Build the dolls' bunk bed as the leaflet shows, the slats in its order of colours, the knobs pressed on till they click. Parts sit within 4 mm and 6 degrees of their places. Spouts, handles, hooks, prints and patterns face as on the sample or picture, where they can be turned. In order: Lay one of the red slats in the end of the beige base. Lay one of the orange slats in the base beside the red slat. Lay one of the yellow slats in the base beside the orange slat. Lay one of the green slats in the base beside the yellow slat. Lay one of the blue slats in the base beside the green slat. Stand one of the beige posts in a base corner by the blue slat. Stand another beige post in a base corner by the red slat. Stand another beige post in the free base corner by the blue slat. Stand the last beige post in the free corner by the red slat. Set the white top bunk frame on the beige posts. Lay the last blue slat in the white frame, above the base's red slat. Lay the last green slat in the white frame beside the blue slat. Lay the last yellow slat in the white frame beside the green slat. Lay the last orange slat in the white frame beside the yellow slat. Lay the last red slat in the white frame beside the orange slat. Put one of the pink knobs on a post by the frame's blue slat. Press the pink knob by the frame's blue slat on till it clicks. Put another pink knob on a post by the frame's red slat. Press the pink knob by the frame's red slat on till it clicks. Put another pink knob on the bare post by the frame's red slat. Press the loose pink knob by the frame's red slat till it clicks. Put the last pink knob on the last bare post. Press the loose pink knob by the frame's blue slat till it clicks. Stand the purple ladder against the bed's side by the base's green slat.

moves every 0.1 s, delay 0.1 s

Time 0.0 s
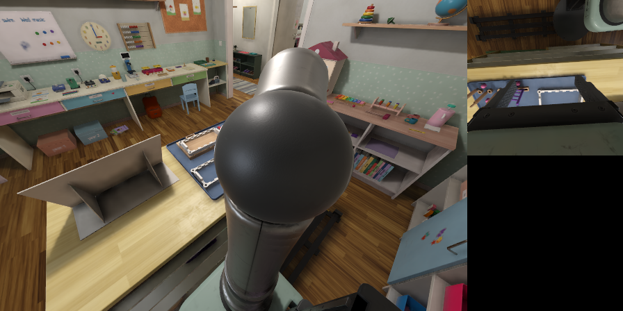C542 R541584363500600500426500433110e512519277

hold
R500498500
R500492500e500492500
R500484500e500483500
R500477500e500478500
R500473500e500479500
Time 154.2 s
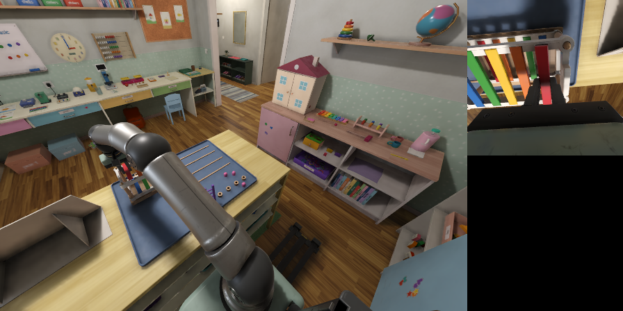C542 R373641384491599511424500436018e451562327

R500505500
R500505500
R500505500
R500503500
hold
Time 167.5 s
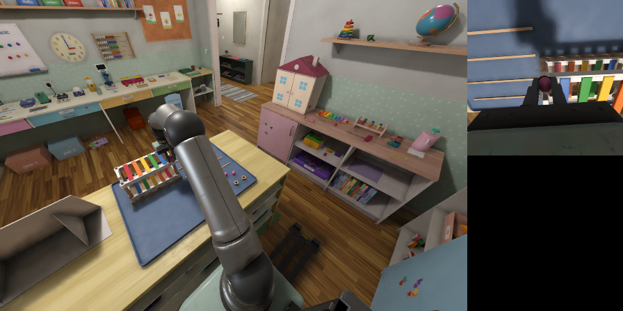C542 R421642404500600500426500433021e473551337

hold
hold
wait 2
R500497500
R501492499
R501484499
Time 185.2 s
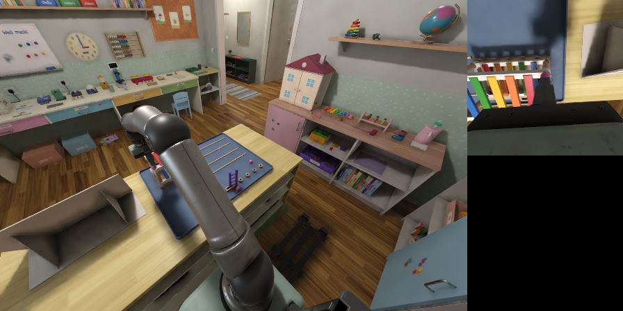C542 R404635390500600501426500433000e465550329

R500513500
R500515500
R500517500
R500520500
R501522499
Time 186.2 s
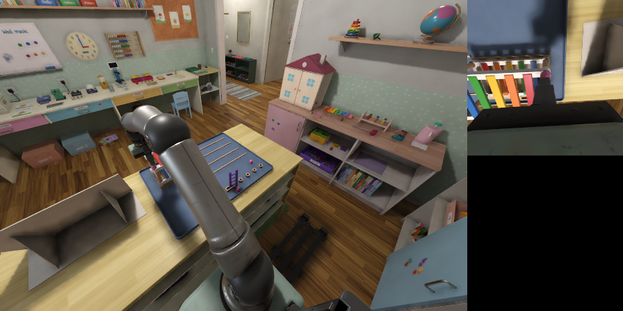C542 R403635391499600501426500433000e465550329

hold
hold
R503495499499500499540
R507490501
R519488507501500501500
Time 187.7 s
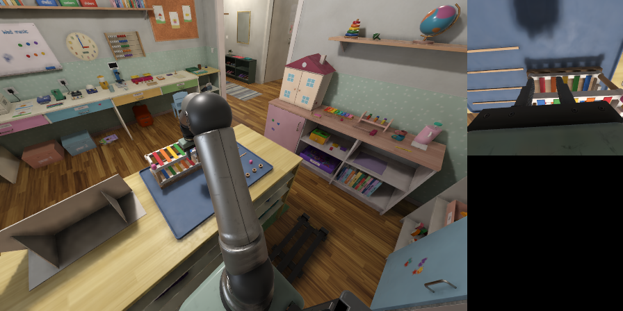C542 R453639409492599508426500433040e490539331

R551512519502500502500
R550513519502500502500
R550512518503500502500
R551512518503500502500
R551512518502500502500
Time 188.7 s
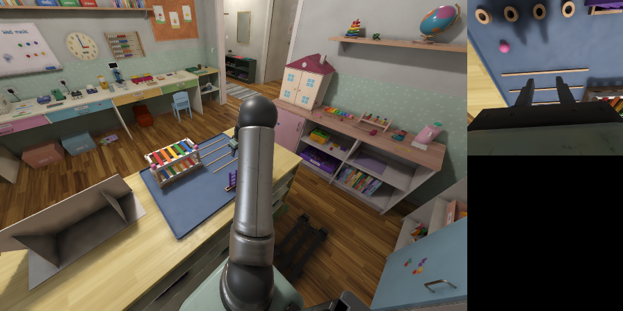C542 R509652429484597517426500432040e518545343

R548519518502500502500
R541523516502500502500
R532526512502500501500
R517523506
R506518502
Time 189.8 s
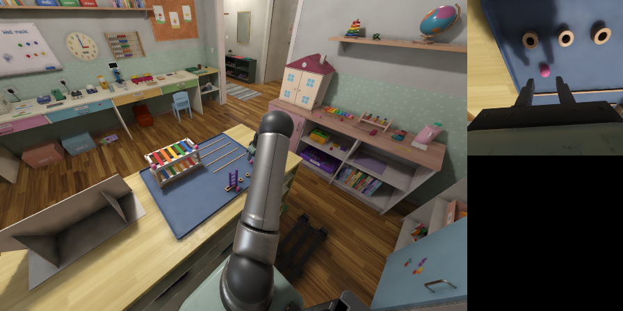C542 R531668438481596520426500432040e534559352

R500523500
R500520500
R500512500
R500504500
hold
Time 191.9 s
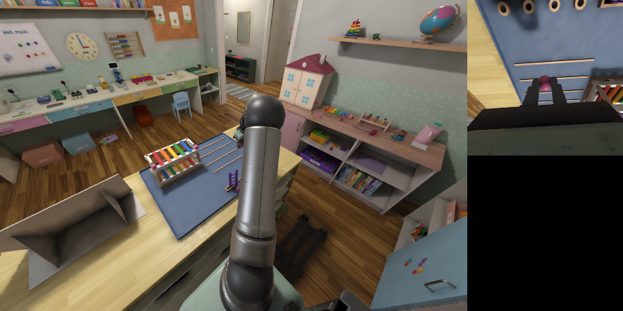C542 R509640434482596521426500432021e522544341

R446487492
R446491492
R446492492
R446492491
R445492491
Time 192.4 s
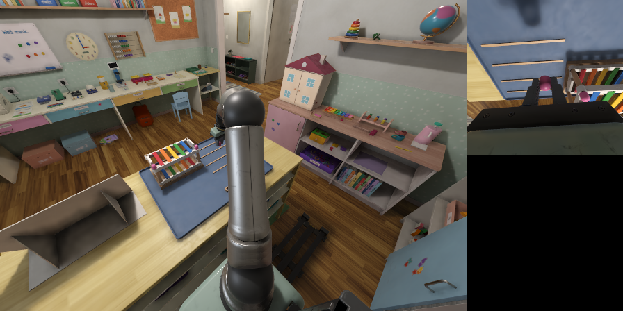C542 R480634429482596520426500432021e508540337

R445492492
R446492492500500501500
R446492491
R445492491
R445492492
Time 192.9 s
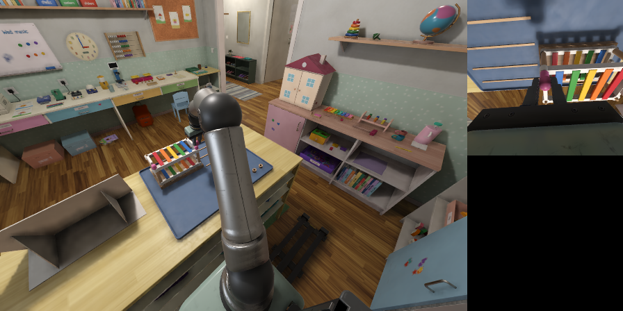C542 R449629424481596520426500432021e495540335

R446492492
R446492492
R446493491
R446493491
R447494492
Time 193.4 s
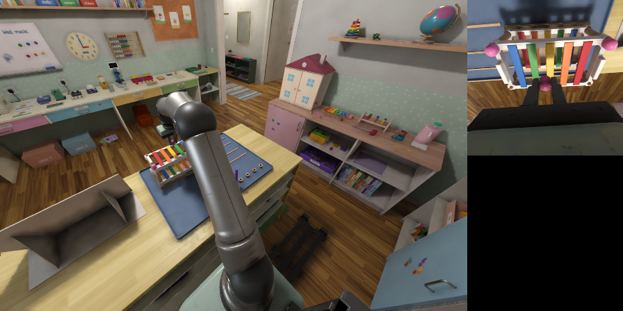C542 R419625420481596520426500432021e481545335

R448497493
R450500493
R454505493
R458511493
R467520495
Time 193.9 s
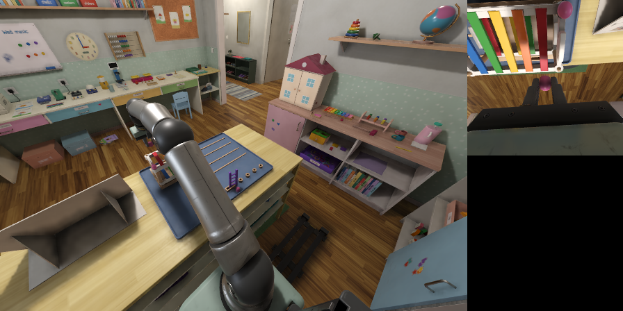C542 R392625416481596520426500432021e465557336

R476526496
R488525498
R496519500
R500510500
R500503500
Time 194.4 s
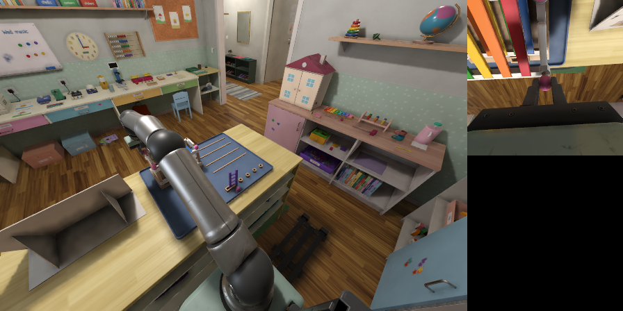C542 R384636414481596520426500432021e457566338

hold
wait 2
R501501500
R501502499500500499500
R500503500
R500504500
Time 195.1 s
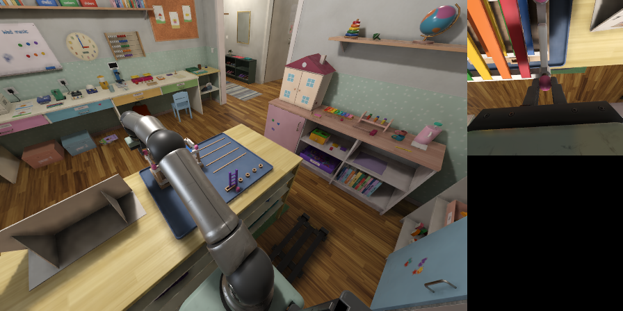C542 R384637414481596520426500432021e457566338

R500505500
R500505500
R500506500
R500505500
R500503500
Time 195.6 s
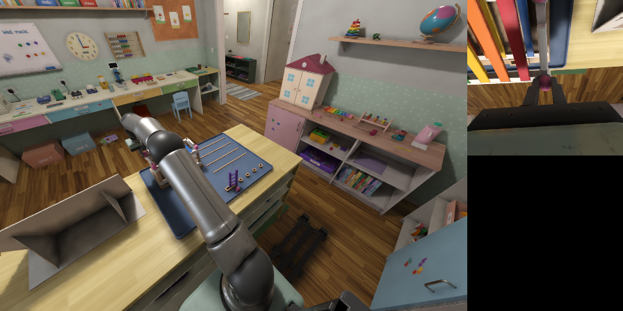C542 R384640414482596520426500432021e457567338

hold
hold
R500500500500500500500
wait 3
R500500500500500500510
hold
hold
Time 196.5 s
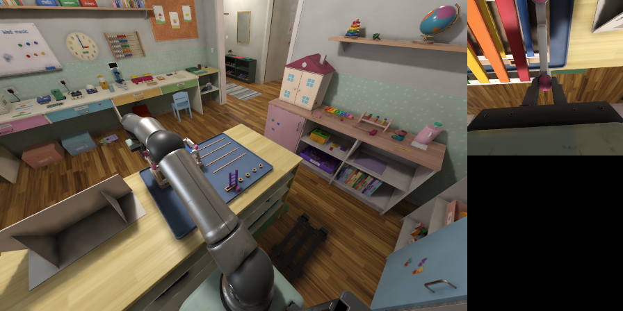C542 R384640414481596521426500432031e457567338

hold
R499498501
R498493502
R498488502
R498485503
R498486503
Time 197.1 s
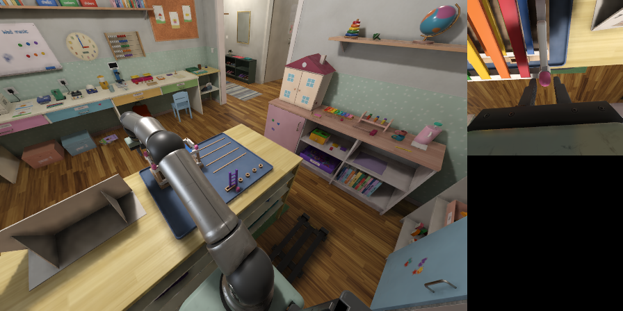C542 R383638415481596521426500432031e456567338

hold
R499498500
R499500500500500500469
hold
hold
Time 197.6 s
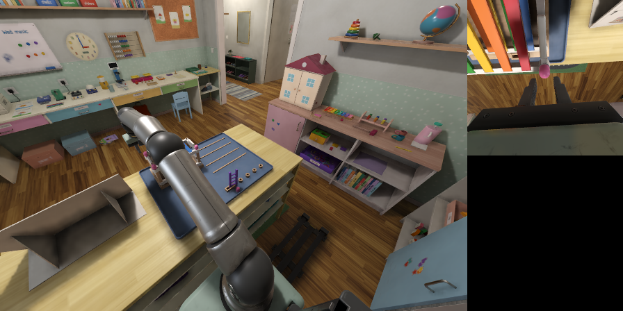C542 R382633415481596521426500432020e456568338

hold
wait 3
R500503500
R500505500
R500506500
R500507500
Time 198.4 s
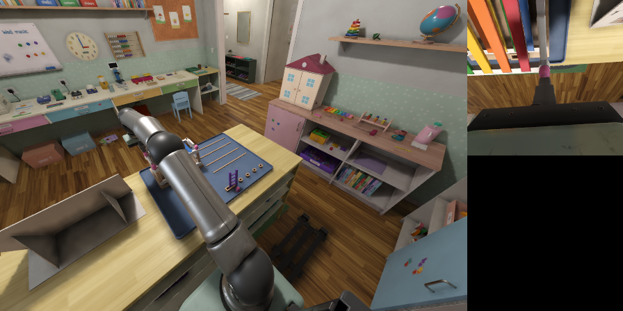C542 R382634415481596521426500432000e456568338

R500509500
R500512500
R500514500
R501516500
R501519500
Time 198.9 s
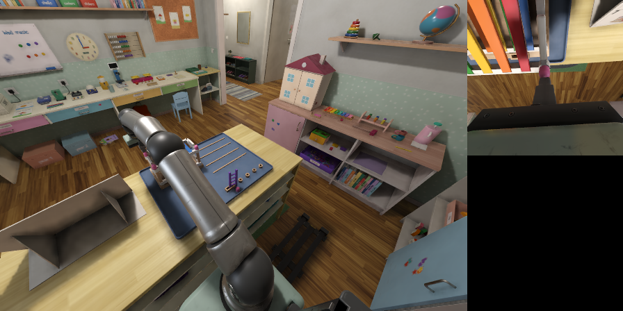C542 R382635416480596522426500432000e456568339

R500521500
R500523500
R500525500
R500527500
R498502502500500500500
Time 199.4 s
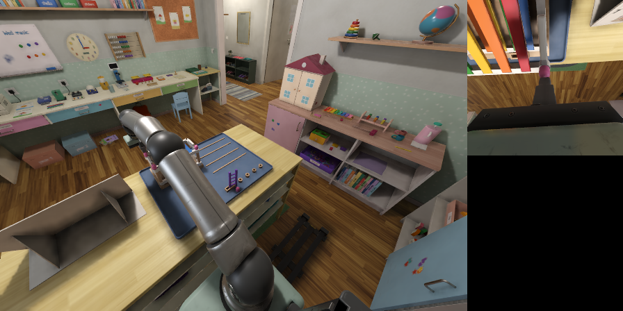C542 R382635416480595523426500432000e456568339

R500502500498500499500
hold
hold
hold
hold
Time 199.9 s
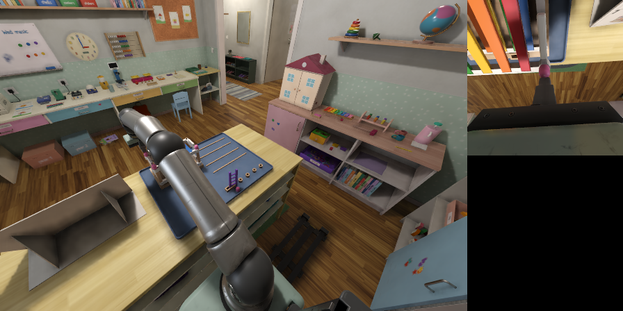C542 R382634416480596521426500432000e456568339

R502496499499500499540
R506489498
R521484494
R536485490501500501500
R547490488502500502500
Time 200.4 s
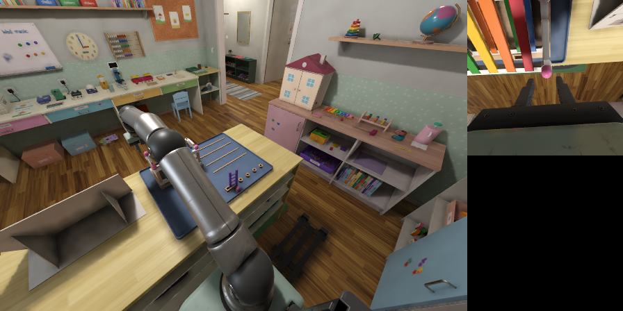C542 R387631414481596520426500432040e460563337

R552496487502500502500
R554499486502500501500
R555502485501500501500
R555504486501500501500
R554504486501500501500
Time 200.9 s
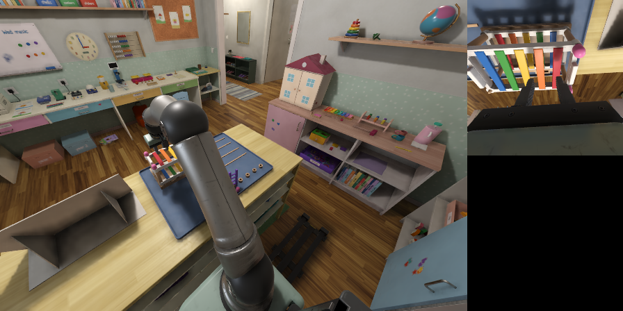C542 R414628407478594524426500432040e479540327

R553504486501500501500
R554504486502500502500
R555504486
R554504486501500501500
R553504487502500501500
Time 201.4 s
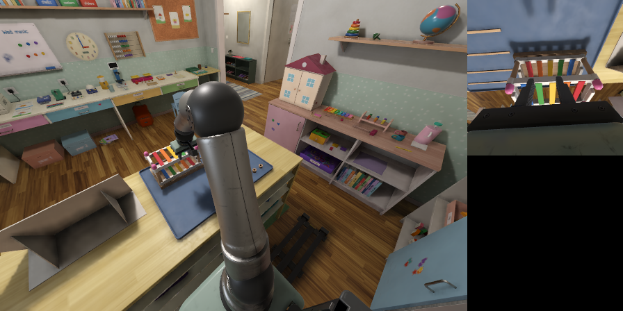C542 R444630400475593528426500432040e497529316

R554504486502500502500
R554503486
R554504487501500501500
R553504487502500502500
R554504486502500502500
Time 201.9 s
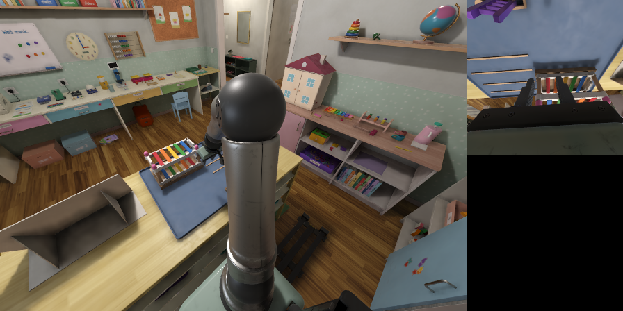C542 R474632392472591531426500432040e510523306

R554504486502500501500
R552505487501500501500
R545513489501500501500
R536525491501500501500
R523539494
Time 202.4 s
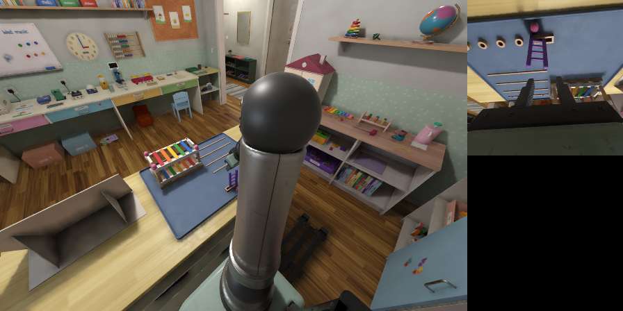C542 R502636385469589534426500433040e518522300

R512550497
R504554499
R501550500
R500537499
R500523499
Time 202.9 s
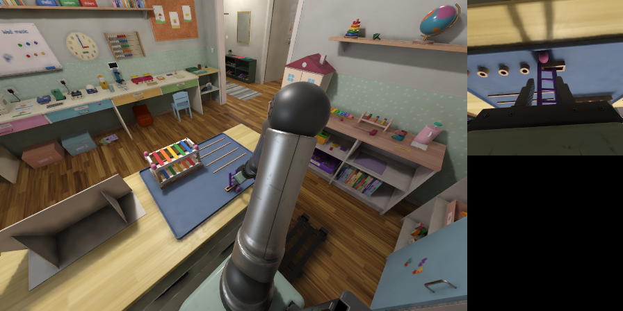C542 R509661384469588534426500433040e533531319

R500511500501499500500
hold
hold
hold
R500510500e539520503
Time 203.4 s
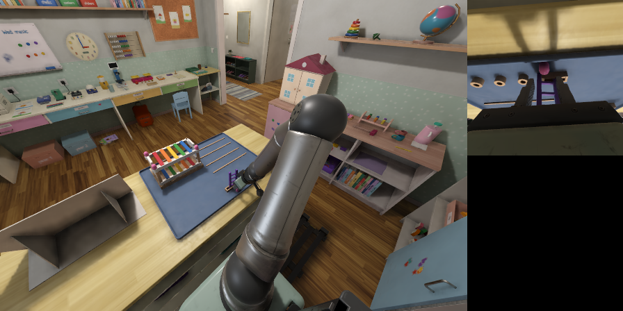C542 R509668384468588535426500432040e544537323

R500519500499500500500e571541504
R502520502500501500500e566546504
R499518500e543538505
R499511501501500500500e521522503
R501504500
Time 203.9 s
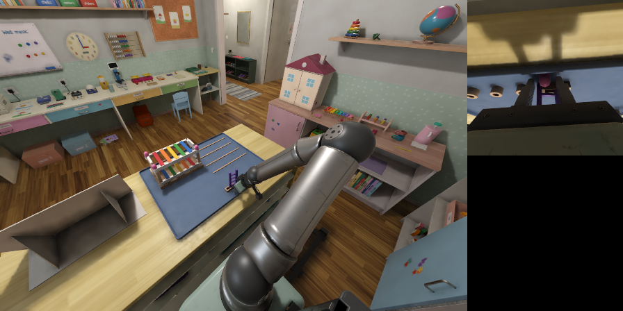C542 R509676384469589534426500433040e569554325

hold
R500500500500500500460
hold
hold
hold
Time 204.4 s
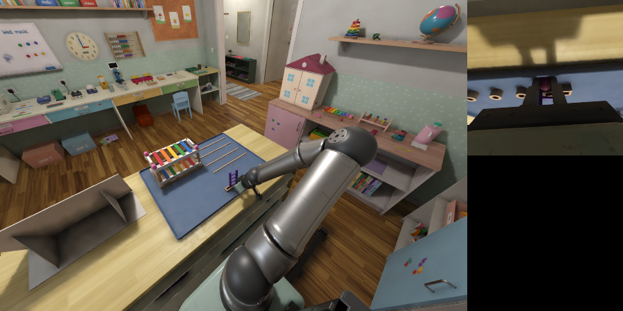C542 R509677384469588535426500433021e571556325

R500499500
R500492500
R500485499
R499481499
R500479501e434455496
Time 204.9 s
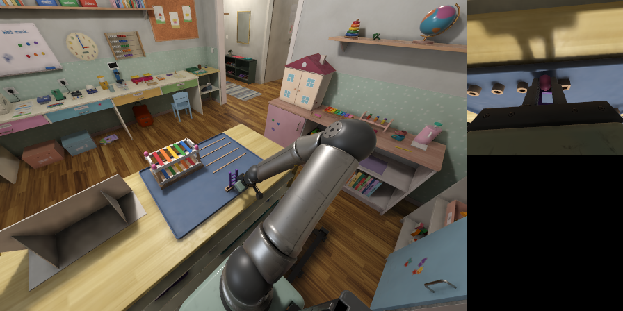C542 R509673384469588535426500433021e566550324

R500477501e429457493
R499476499e445469487
R501468499e451473479
R500455500e450472466
R497448501
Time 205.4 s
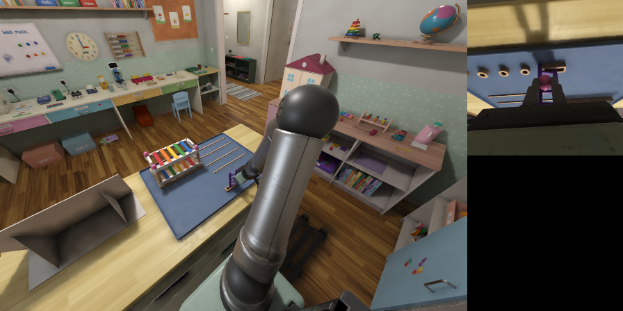C542 R509657384468588535426500433021e535531317

R496449504
R487459513
R475472522
R466484530
R461492534
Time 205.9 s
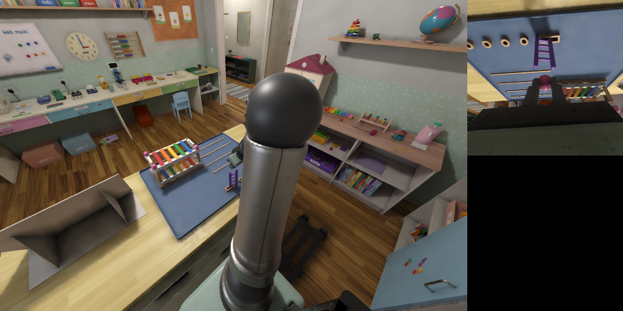C542 R501635391469589535426500433021e519522302

R459495537
R458495537
R458495537
R458495536
R459495536
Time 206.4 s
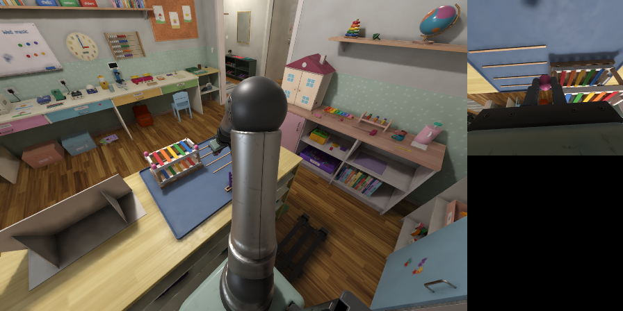C542 R478632410469589534426500433021e513527316

R459494536
R458495537
R459495537
R459495536
R459495536
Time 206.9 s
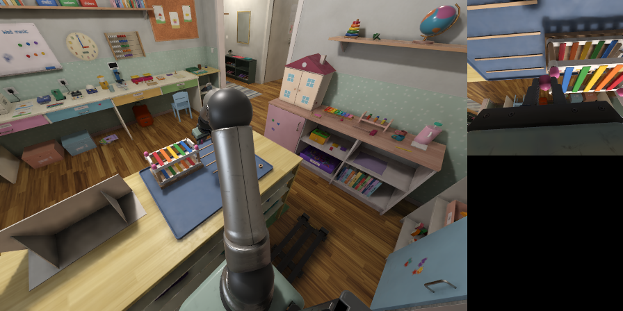C542 R455629430469589534426500433021e501537331

R458495537
R458495537
R463496533
R468499528
R479506519
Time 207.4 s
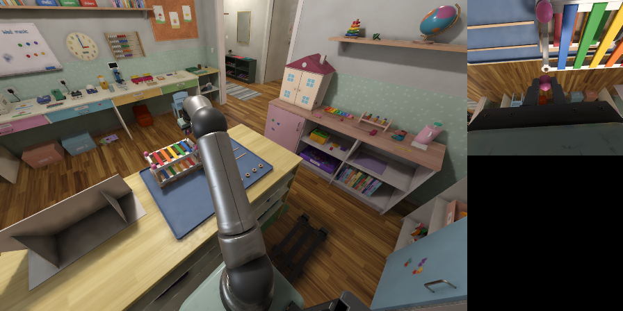C542 R435627448469589534426500433021e487554346

R491515509
R497519502
R499519500
R500514500
hold
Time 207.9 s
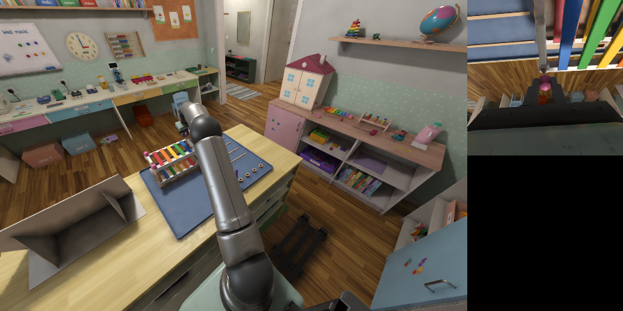C542 R429636453469588535426500433021e482563351

hold
R500500500
hold
R501501500
R501502499
R501503499
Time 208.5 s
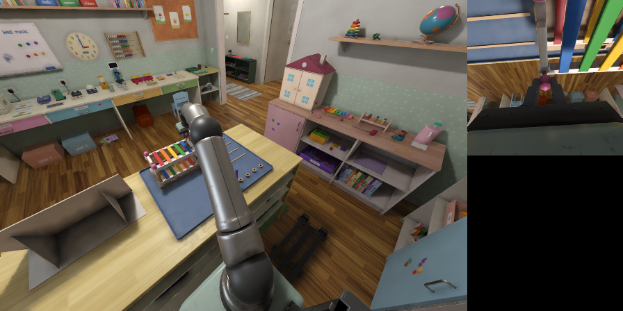C542 R430637453469588535426500433021e482563352

R500504500
R500505501
R500505500
R500505500
R500505500
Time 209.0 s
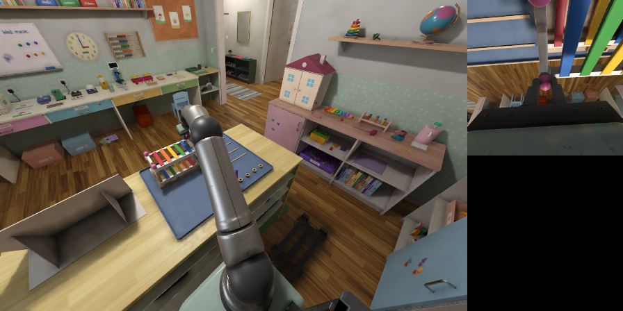C542 R430639453469588535426500433021e482563352

R500504500
hold
hold
R500500500500500500500
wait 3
R500500500500500500510
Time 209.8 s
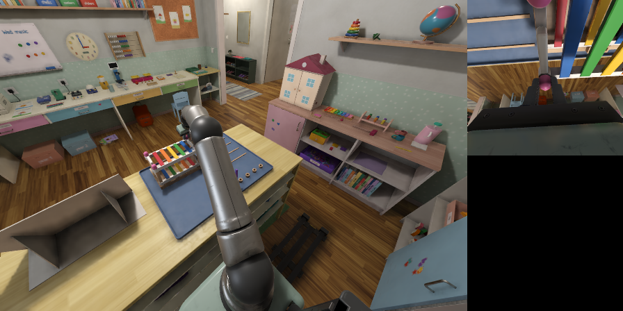C542 R430639453468588535426500433021e483563352

hold
hold
R499495501
R498490502
R498486503
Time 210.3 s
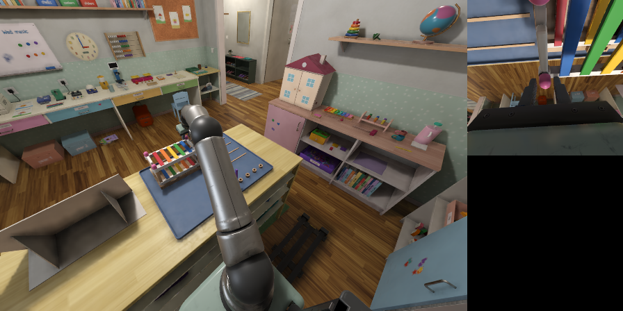C542 R429638453468588535426500433031e483563352

R498485503499500500500
R498490502
hold
hold
R500500500500500500469
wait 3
